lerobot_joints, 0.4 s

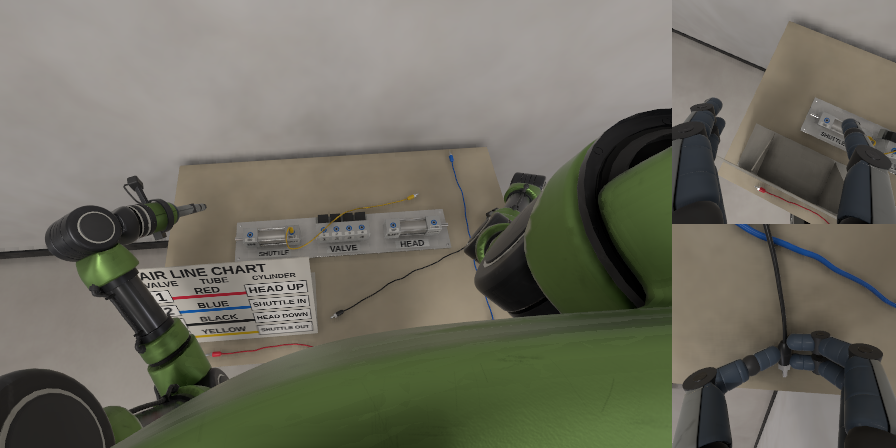R joints 60 24 44 -28 -81 -60, 292 -647 855, 17 3 -99, 98 13 17, 7, tips 0 -12 128, 12 11 130, -12 12 130. L joints 13 -5 131 39 -101 87, 491 246 1174, 47 13 -87, 9 -99 -10, 126, tips 0 75 145, 12 -74 147, -12 -74 147. Torso joints 840. Base. Head -19 67. Camera 89 -21 1822, 37 -13 -92, -32 -95 0
{"right_j1.pos": 60.2, "right_j2.pos": 23.6, "right_j3.pos": 43.9, "right_j4.pos": -28.0, "right_j5.pos": -81.2, "right_j6.pos": -60.3, "right_grip.pos": 5, "right_thumb_x.pos": 0.0, "right_thumb_y.pos": -12.0, "right_thumb_z.pos": 127.7, "right_index_x.pos": 11.5, "right_index_y.pos": 11.4, "right_index_z.pos": 130.2, "right_middle_x.pos": -11.5, "right_middle_y.pos": 12.2, "right_middle_z.pos": 130.1, "left_j1.pos": 12.9, "left_j2.pos": -5.0, "left_j3.pos": 131.0, "left_j4.pos": 39.1, "left_j5.pos": -101.2, "left_j6.pos": 87.3, "left_grip.pos": 100, "left_thumb_x.pos": 0.0, "left_thumb_y.pos": 75.2, "left_thumb_z.pos": 145.4, "left_index_x.pos": 11.5, "left_index_y.pos": -74.1, "left_index_z.pos": 146.5, "left_middle_x.pos": -11.5, "left_middle_y.pos": -74.1, "left_middle_z.pos": 146.5, "t1.pos": 840.3, "forward.pos": 0.0, "left.pos": 0.0, "turn_left.pos": 0.0, "pan.pos": -18.8, "tilt.pos": 66.6}

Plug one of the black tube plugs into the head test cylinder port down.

{"right_j1.pos": 62.9, "right_j2.pos": 20.3, "right_j3.pos": 55.2, "right_j4.pos": -20.4, "right_j5.pos": -89.6, "right_j6.pos": -64.1, "right_grip.pos": 0, "right_thumb_x.pos": 0.0, "right_thumb_y.pos": -7.9, "right_thumb_z.pos": 126.7, "right_index_x.pos": 11.5, "right_index_y.pos": 8.4, "right_index_z.pos": 129.2, "right_middle_x.pos": -11.5, "right_middle_y.pos": 7.8, "right_middle_z.pos": 128.1, "left_j1.pos": 12.8, "left_j2.pos": -5.0, "left_j3.pos": 131.0, "left_j4.pos": 39.1, "left_j5.pos": -101.2, "left_j6.pos": 87.3, "left_grip.pos": 100, "left_thumb_x.pos": 0.0, "left_thumb_y.pos": 75.2, "left_thumb_z.pos": 145.4, "left_index_x.pos": 11.5, "left_index_y.pos": -74.1, "left_index_z.pos": 146.5, "left_middle_x.pos": -11.5, "left_middle_y.pos": -74.1, "left_middle_z.pos": 146.5, "t1.pos": 840.5, "forward.pos": 0.0, "left.pos": 0.1, "turn_left.pos": 0.0, "pan.pos": -18.8, "tilt.pos": 66.5}
